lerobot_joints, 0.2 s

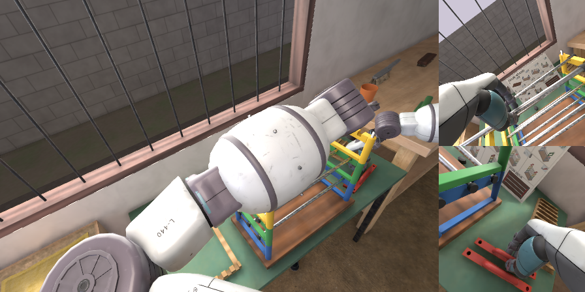R joints 41 65 -53 105 54 -61 28, 547 -386 54, -34 -7 -94, 92 17 -34, 8, tips 22 43 153, 33 72 155, 9 72 154. L joints 103 49 -82 138 57 -91 83, 532 80 446, 3 0 -100, -100 7 -3, 7, tips 22 -44 153, 34 -72 154, 9 -72 155. Torso joints 542. Base. Camera 211 444 918, 68 -30 -67, -51 -85 -13
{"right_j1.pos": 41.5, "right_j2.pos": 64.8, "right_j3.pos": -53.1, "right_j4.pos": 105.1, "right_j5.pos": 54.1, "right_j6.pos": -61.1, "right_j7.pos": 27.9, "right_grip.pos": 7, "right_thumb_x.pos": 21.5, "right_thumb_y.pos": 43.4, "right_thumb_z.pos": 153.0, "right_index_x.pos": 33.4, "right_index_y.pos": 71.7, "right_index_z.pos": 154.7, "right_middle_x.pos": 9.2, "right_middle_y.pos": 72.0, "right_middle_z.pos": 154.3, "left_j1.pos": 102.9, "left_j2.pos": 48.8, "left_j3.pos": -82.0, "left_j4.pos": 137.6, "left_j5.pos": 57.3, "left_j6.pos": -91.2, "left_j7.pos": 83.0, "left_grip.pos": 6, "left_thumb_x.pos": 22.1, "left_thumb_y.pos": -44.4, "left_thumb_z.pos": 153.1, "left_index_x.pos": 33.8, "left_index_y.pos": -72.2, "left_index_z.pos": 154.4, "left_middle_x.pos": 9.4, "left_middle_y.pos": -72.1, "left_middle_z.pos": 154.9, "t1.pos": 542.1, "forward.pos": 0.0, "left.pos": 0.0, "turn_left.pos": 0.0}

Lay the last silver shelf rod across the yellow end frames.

{"right_j1.pos": 41.4, "right_j2.pos": 64.9, "right_j3.pos": -53.1, "right_j4.pos": 105.1, "right_j5.pos": 54.1, "right_j6.pos": -61.0, "right_j7.pos": 28.0, "right_grip.pos": 0, "right_thumb_x.pos": 22.5, "right_thumb_y.pos": 54.9, "right_thumb_z.pos": 149.5, "right_index_x.pos": 32.8, "right_index_y.pos": 67.5, "right_index_z.pos": 153.1, "right_middle_x.pos": 8.8, "right_middle_y.pos": 67.2, "right_middle_z.pos": 152.3, "left_j1.pos": 103.0, "left_j2.pos": 39.5, "left_j3.pos": -83.2, "left_j4.pos": 136.7, "left_j5.pos": 56.2, "left_j6.pos": -97.7, "left_j7.pos": 92.3, "left_grip.pos": 0, "left_thumb_x.pos": 24.6, "left_thumb_y.pos": -56.4, "left_thumb_z.pos": 149.2, "left_index_x.pos": 32.8, "left_index_y.pos": -67.8, "left_index_z.pos": 152.9, "left_middle_x.pos": 8.9, "left_middle_y.pos": -66.2, "left_middle_z.pos": 152.1, "t1.pos": 542.1, "forward.pos": 0.0, "left.pos": 0.1, "turn_left.pos": 0.0}
